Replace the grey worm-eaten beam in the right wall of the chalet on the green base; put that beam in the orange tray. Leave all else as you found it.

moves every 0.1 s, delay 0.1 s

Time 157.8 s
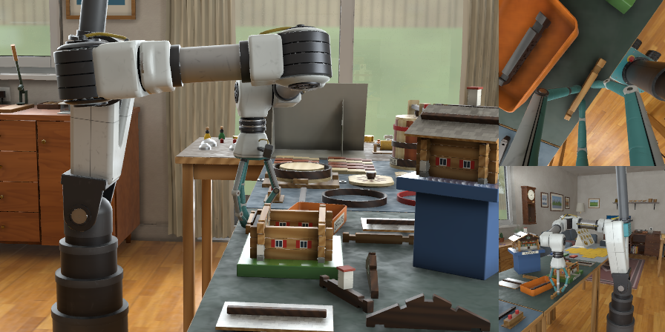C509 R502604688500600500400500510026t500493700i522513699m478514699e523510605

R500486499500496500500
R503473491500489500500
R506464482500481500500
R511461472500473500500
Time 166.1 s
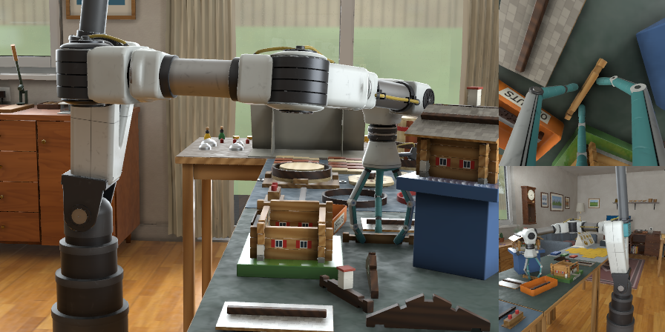C509 R569604655500600500490500400051t500485700i535520700m465520700e519519582

hold
hold
hold
Rt500504499i497498500m503498500
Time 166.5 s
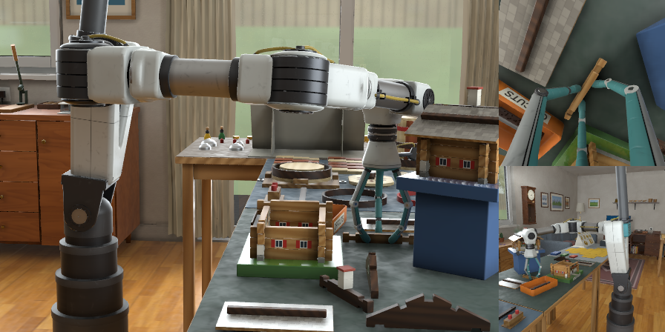C509 R569604655500600500490500400029t500492700i524514700m476514700e519519582

Rt500506498i496497499m504497499
Rt500507498i495496499m504496499
Rt500508498i496495499m503495499
Ri497494499m503494499
Rt500508497m502493498
hold
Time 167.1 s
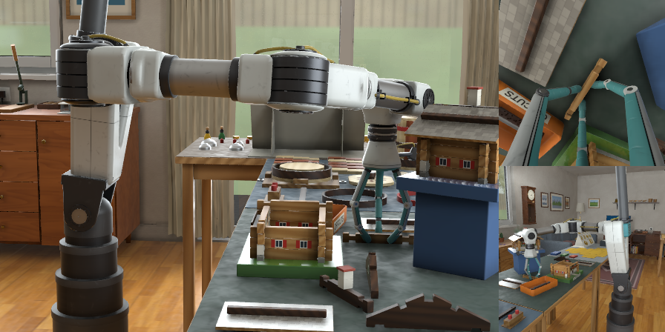C509 R569604655500600500490500400027t500493700i522514700m477514700e519519582

hold
R499493501
R499485500
R497470499
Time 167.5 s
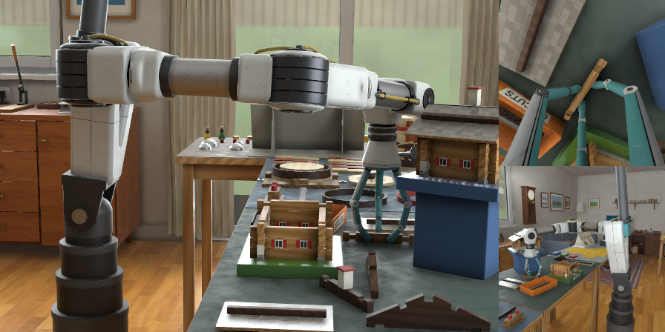C509 R569603655500600500490500400027t500493700i522514700m477513699e519519582

R495457496
R491448492
R486446487
R479449481
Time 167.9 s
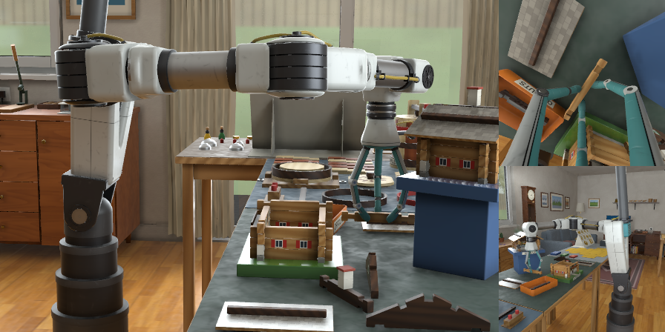C509 R567590653500600500490500400027t500493700i522514700m477513699e519513579

R473454474
R467461468
R462468463
R458478458
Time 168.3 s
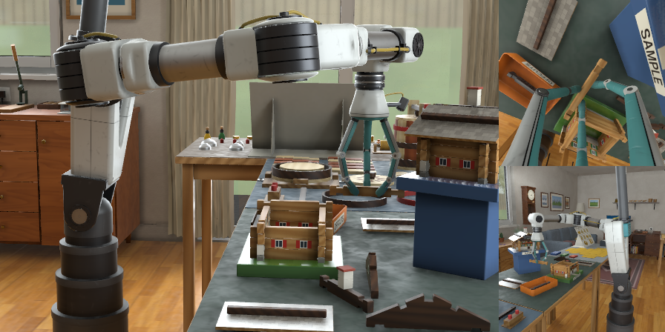C509 R559576644501600500490500400027t500493700i522514700m477513699e514506569

R454484455e467492449
R452489452
R451492451
R450495451
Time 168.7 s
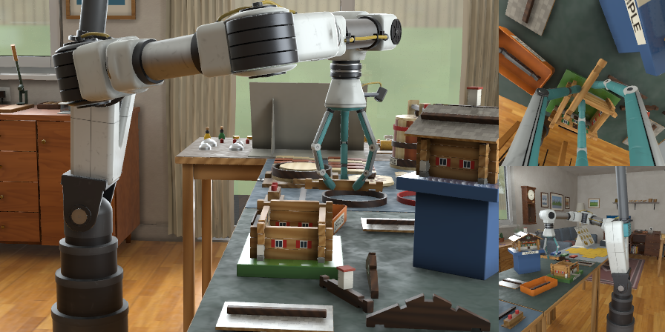C509 R545571629501600500490500400027t500493700i522514700m477513699e504503553

R450497451500499501500
R452500452
R454505455
R462512462
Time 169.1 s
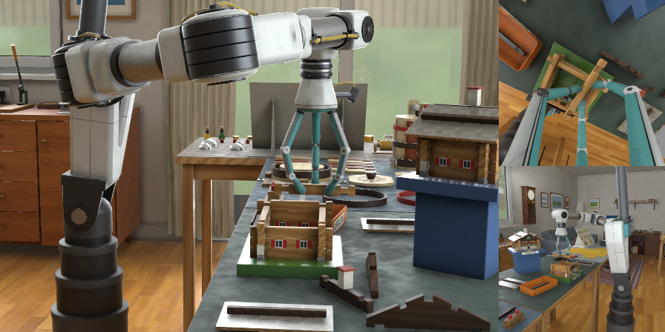C509 R529571613501600501491501400027t500493700i522514700m477513699e489504536

R470518472
R481518483
R489516492
R495510497499500500500
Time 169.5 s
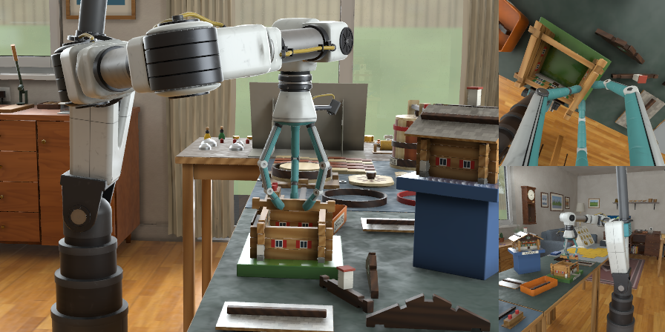C509 R520576603500600501491501400027t500493700i522514700m477513699e477508527

hold
hold
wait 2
R500500501501499500500
R500502501502499499500
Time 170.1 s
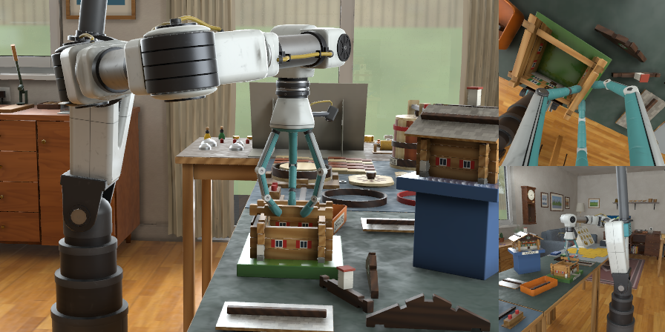C509 R520578602500600500491500400027t500493700i522514700m477513699e476509526

R500504501502498499500
R500506501e493502495
R500506501e495502496
R500506501e496502497
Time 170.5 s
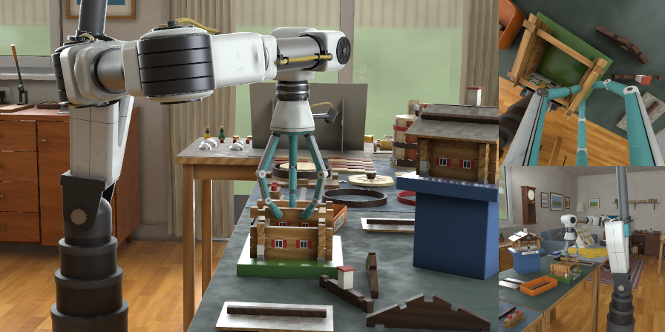C509 R520580603501600502493502400027t500493700i522514700m477513699e475510525

R499506501e497502498
R499507501
R499506501
R499504501
